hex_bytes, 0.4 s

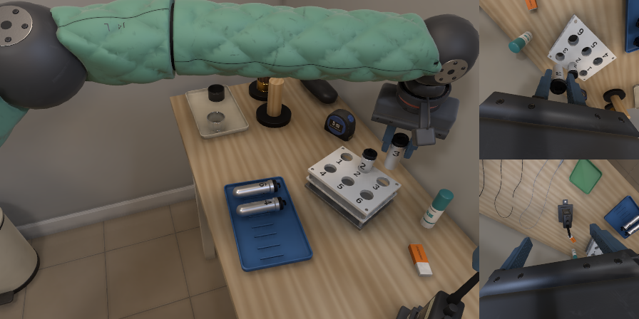R 276 284 130, 0 100 0, -89 0 45, 110. L 283 420 449, 12 98 17, -88 3 47, 28. Camera 585, 0 71 71, 100 0 0

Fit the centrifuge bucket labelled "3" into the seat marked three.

8007FD8028008008000007E67D78A1770A976DDFFF
